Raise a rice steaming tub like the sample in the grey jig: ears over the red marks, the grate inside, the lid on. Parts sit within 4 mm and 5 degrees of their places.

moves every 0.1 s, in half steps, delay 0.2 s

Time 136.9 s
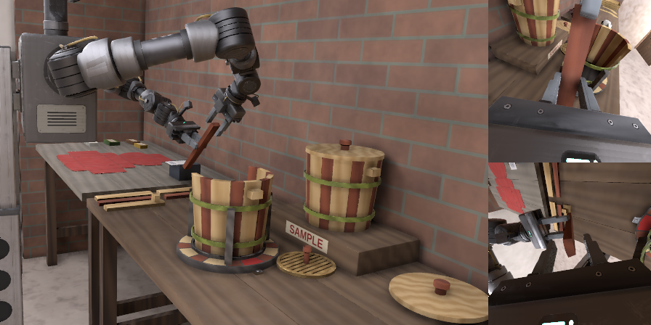C511 R475549636453577544556564447043e490478543 L466566645567540437432500427032e381522736

hold
hold
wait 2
L499498502500500500530
hold
hold
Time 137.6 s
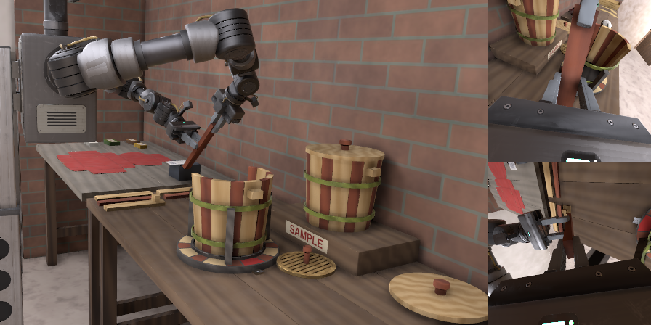C511 R475549636454577544556564447014e490479543 L466566645567540437432500427032e381522736

hold
L497498501
R498498499500498500500 L494498503
R496492491499496495500 L484494511502500501500
R494482478496492486500 L471492525501498505500
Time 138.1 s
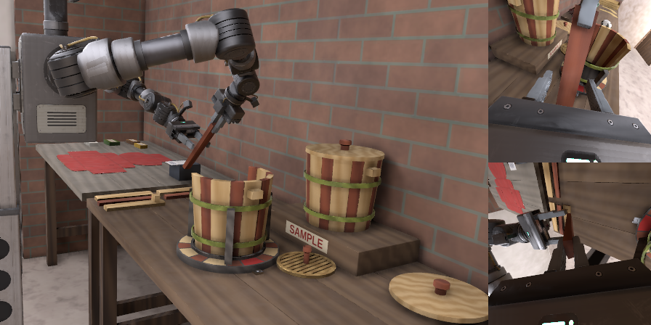C511 R475549636454577544556564447014e490479543 L466565645567540437432499427062e380522736

R487464455495482474500 L451502543500492516500
R480450432490474462500 L432518555499486530500e442466524
R475440413486464452500 L418538563500480544500e443458522
R474442399483458450500 L412556566501474554500e450460517
R477456389482454452500 L410566570501468557500e455464513
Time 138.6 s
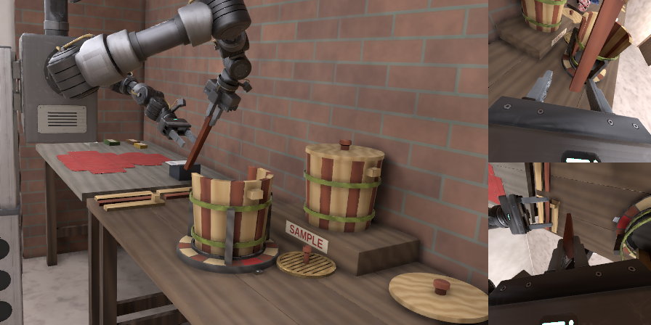C511 R472541625466588533576546454014e486467540 L454567655564550442438489422062e371517741

R482470380480450456500e432410462 L409568572503464558500e463466508
R488484375480448460500e440430455 L408568573506460557500
R494494373480450467500e450450447 L408566573510458554500
R499504381483454474500e465472442 L407566575512454551500
R504510395487460483500e478488443 L407566575513452549500
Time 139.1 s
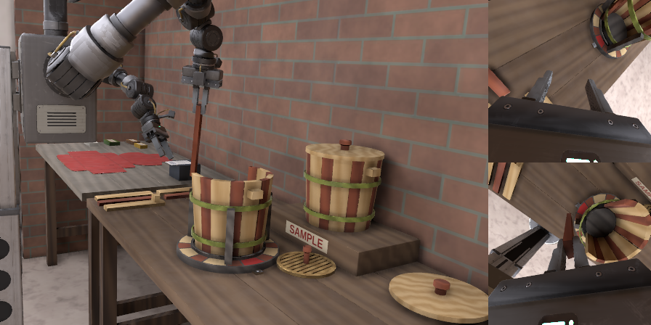C511 R467532596496599510599505489014e470442530 L431584674547579461476469408062e359509744

R505512424490472489500e492500455 L406566577516450547500
R506510455494484494500e504510470 L407564575518450543500
R503508479497492498500 L407564575520450540500
L414564570522452534500
L432564555520462526500
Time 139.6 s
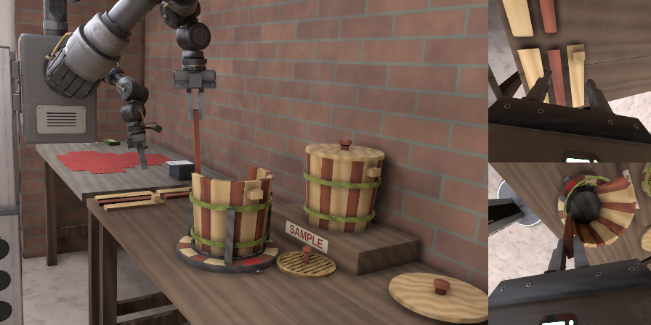C511 R468535575507600502599493515014e465440517 L407600693522597488528482406062e356506745

L453562537515474518500e516540496
L474548520508486510500e506538497
L489532507e502526497
L499514502e502512497
hold
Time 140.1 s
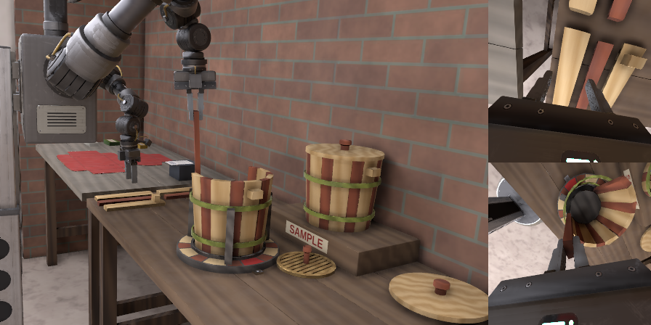C511 R468535575507600501598493516014e465440516 L394614704506600504553500415062e358513744

L500500500
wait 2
R501504498
R502514497
R501534494
R501552494
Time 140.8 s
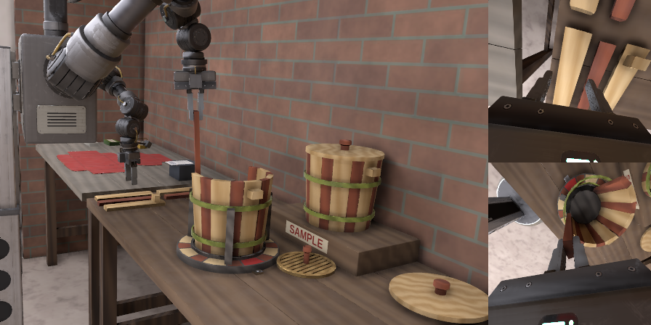C511 R468535575507600501598493516014e465440516 L393616704506600504553500415062e358515744

R503572495
R505584496 L500502500
R504588498 L497506498
R501582498e552568526 L494514494
R498568499e543564521 L487526490
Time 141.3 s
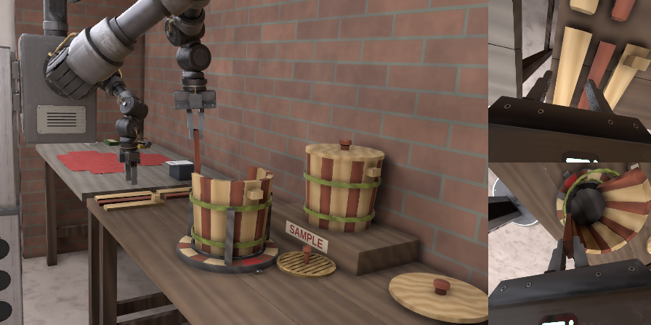C511 R469550574507600501599493516014e474449520 L393616704506600504553500415062e358515744

R499554497e530548516 L482536487
R497544498 L479542488
R497538498 L481542489500500500500
R497536498 L485536491
R499536497 L491528495
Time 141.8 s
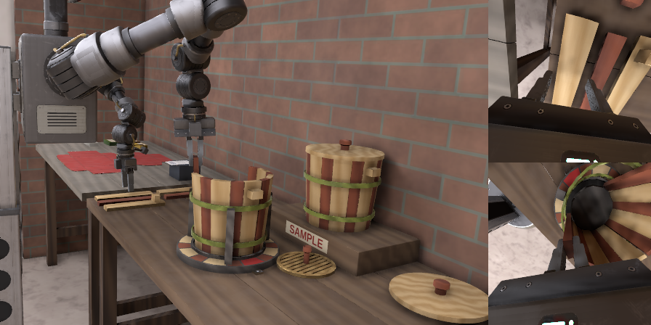C511 R469568573507600501598493516014e484463526 L390623702506600504553500415062e358520744

R500530496 L496520495
R501522498 L498512496
R500514500
R500508500
hold
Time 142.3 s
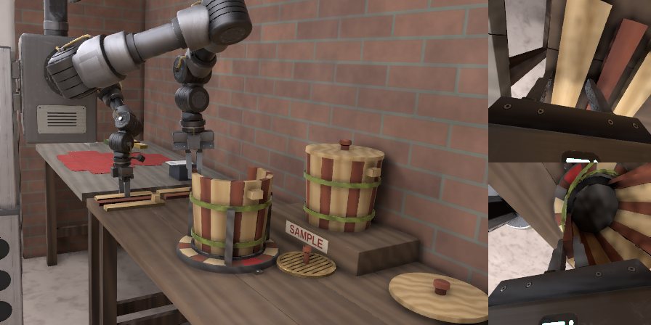C511 R469576573507600501598493516014e488471528 L388630700506600504553500415062e357525743

hold
R498498499500500500540 L500500500500500500460
R498498499500500500540 L500500500500500500460
R500498500500498500540 L500500500500500500460
R500498500500500500540 L500500500500500500460
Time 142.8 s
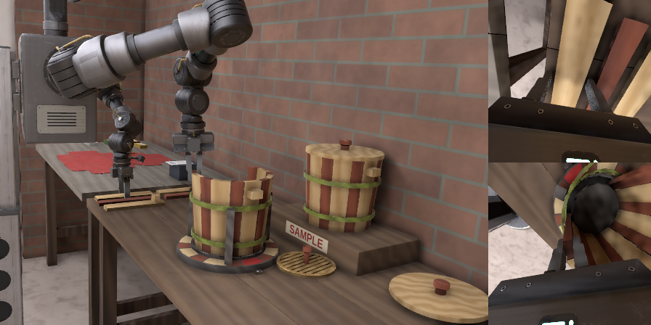C511 R469577573507600501598493516014e488472529 L388630700506600504553500415062e357525743

R500498500500500500540 L500500500500500500490
R500496500500500500540 L500500500500500500490
R501482503502500501540 L500498500500500500490
R502462508502504504539 L500496500
R504440528507514509500e479456476 L499484502
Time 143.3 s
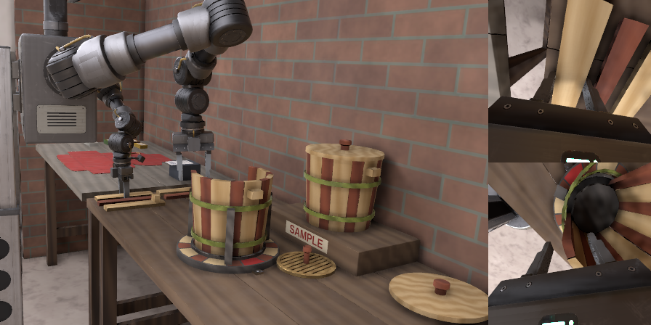C511 R469576573507600501598493516071e488471528 L388630700506600504553500415049e357525743

R509426552511524516500e478456471 L499468502
R513420575517536526500e482472471 L503446499498504499500
R518420595521546536500e492490479 L513428494497508498500
R521424606519550542500e502504497 L535422481493518491500
R524430612517550545500e511516513 L556426464489528487500
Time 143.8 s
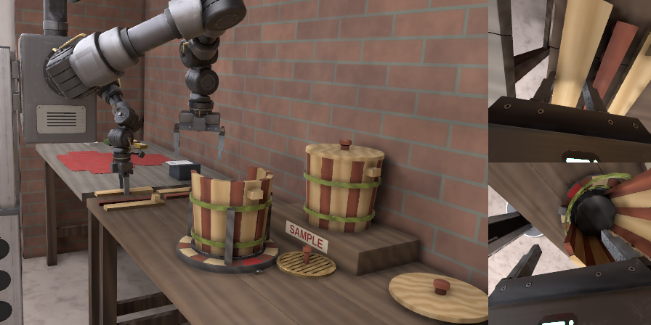C511 R470561583496599509600504499110e483463522 L388624700507600503552499415049e356521744

R526444618516550547500e518530532 L577434448488538481500
R525458622514548548500 L591442437485542477500
R525470619509544547500 L596444432486544473500
R525480608507536544500 L599444431487544471500e535486495
R518486580504526533500 L597442430488544470500e536488494
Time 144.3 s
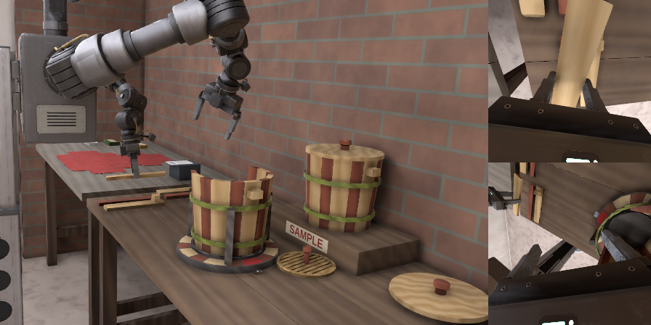C511 R477544613467588533580545461110e486468528 L403605690519598491526486405049e360512744

R510492550504518521500 L596440432489542468500e535490493
R503496523501510510500 L595440431491542464500
L595440431494540464500
L595440431495538462500
L595440433496536460500
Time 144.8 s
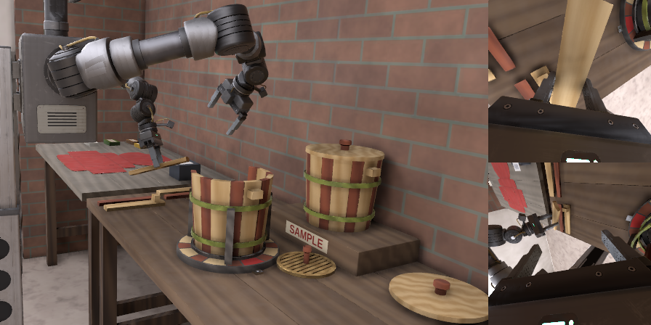C511 R481541631453577544556564447110e490477538 L429590672537588470482475405049e370510742

L595440433497536459500e543510482
L594440435499534458500e548508477
R500500500 L590444439501530459500e547508479
L578450446502524462500
L556464461500518472500
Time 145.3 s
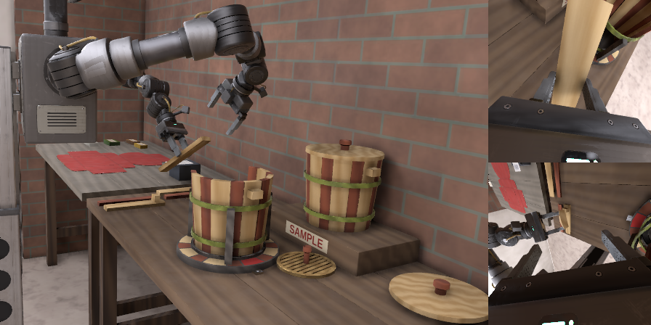C511 R481540631453577544556564447110e490477538 L453575654552571453444486418049e382511737

L535474476500510481500
L516490489
hold
L500500500500500500500
L499500502
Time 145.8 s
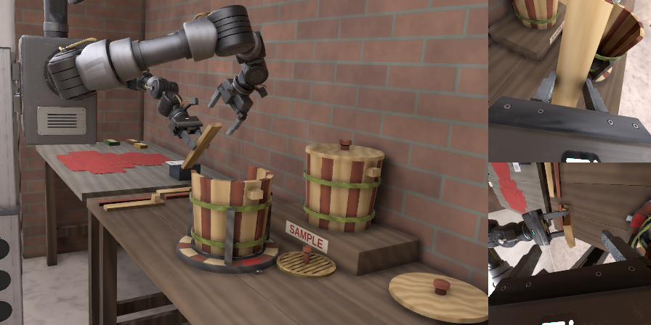C511 R481540631453577544556564447110e490477538 L466566645559559445432500427049e389513733

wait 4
L499500502
hold
hold
hold
R495506504502500501460
R490514508502500501460
R484526516500500500460
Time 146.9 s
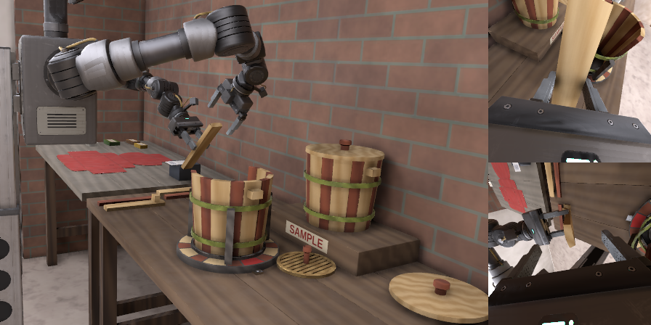C511 R481541631453577544556564447110e490477538 L466566645559559445432500427049e389514733

R478534522500498500460
R477534519500498500460
R482528515500500500460
R490514508500500500460
R496506502502500501466
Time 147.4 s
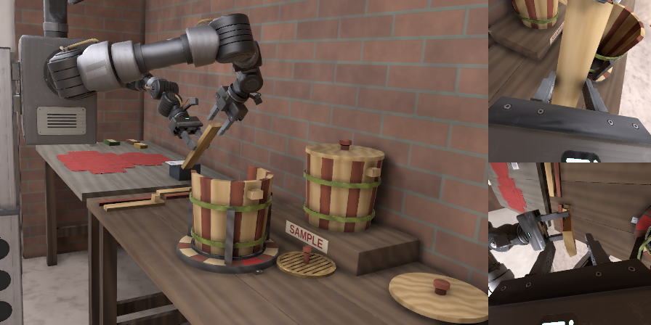C511 R477547635453576544556565448048e491482541 L466567645559559445432500427049e389514733

hold
L499500497498500499500
hold
hold
L500498500
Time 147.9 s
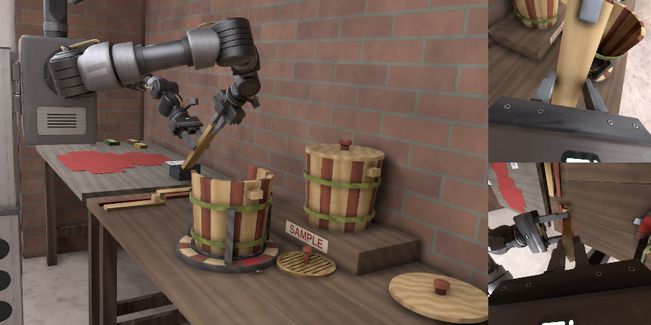C511 R476549636452576544556565448016e491483542 L466567645559560445432500427049e389513733

hold
hold
L497498501500500500514
hold
L497498501
hold
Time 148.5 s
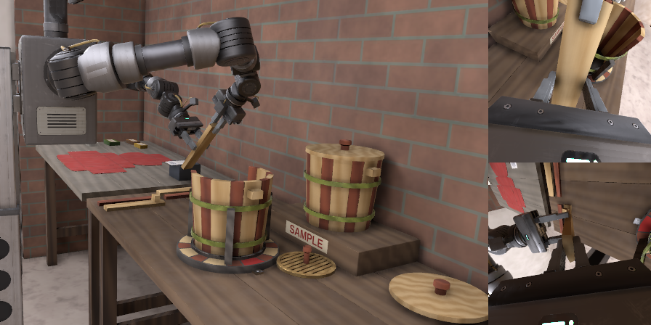C511 R476549636452576544556565448015e491483542 L466566645559559445432500427049e389514733

L499498502
R501498498498502499500 L496496502
R503492495495504497500 L487490513
R505482491489508496500 L478488529500496504500
R511466481474518494500 L470496554499490513500
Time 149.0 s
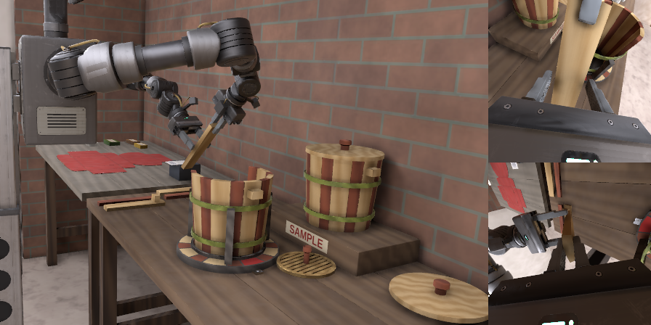C511 R476549636453576544556565448015e491483542 L466566645559559445432500427063e388513734

R516452472461528491500e472420520 L469512577499482521500
R522442462453538486500 L470536598501472531500
R526444455450544482500 L473556609501464538500
R534454450451550480500 L476564616502458540500e472482511
R538468444455552482500 L478564615505456538500
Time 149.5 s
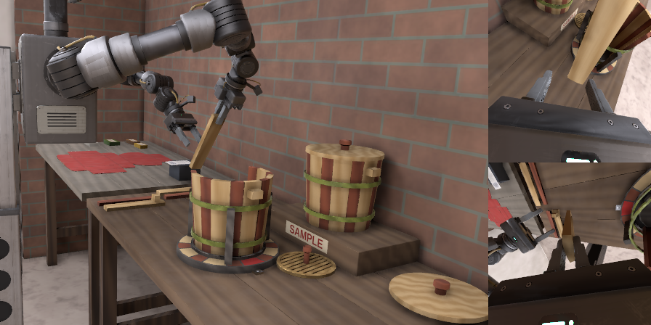C511 R479540630466589531547545424015e486468546 L459568661557567452442491419063e378509739

R545482436458556480500 L477564617506454536500
R549492429463558480500 L475566617506452534500
R552502428471556483500e479472504 L475564617508450530500
R550510432479550485500e485478494 L476562616510450527500
R539510446486538489500 L477560617512450523500
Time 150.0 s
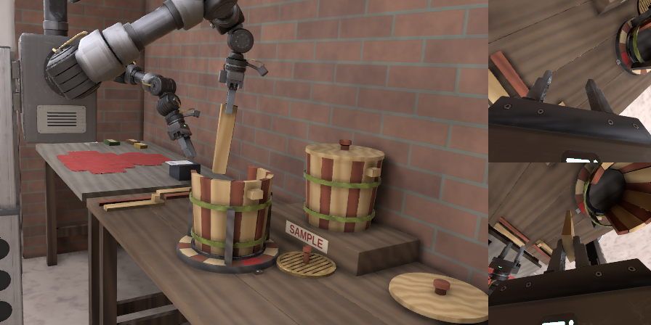C511 R490532615491599504507504400015e477454553 L453585692545586475484480403063e372507741

R524510463492524493500 L476562616513448522500
R513506482 L478562612514448520500e517512494
R505502496498502499500 L477564605514452515500
L482564585512462512500
L486562559509474508500
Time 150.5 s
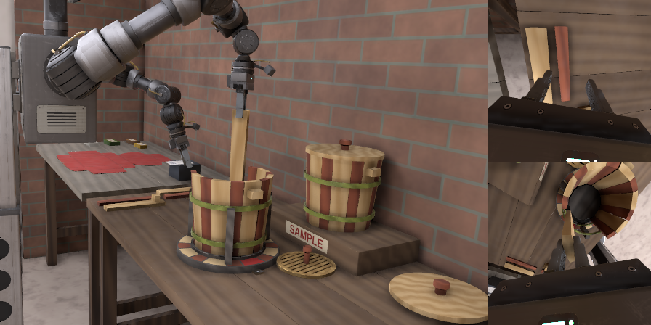C511 R498535603499600494477494403015e476452550 L447601722531595502532491406063e372510741

L494546529507486504500
L499532509504494500500
L500516500
hold
hold
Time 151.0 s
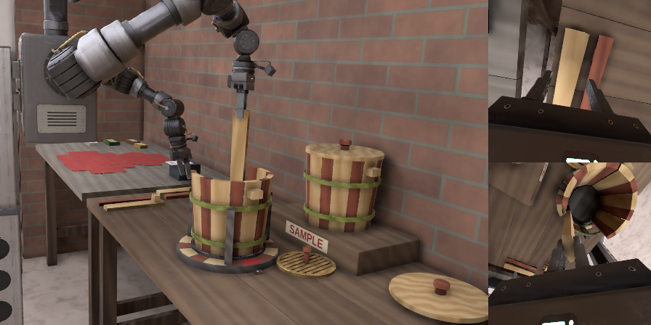C511 R498535603499600493477493403015e475452551 L444615736523596514552500415063e376517739

hold
hold
hold
L501498498
L502498497
hold
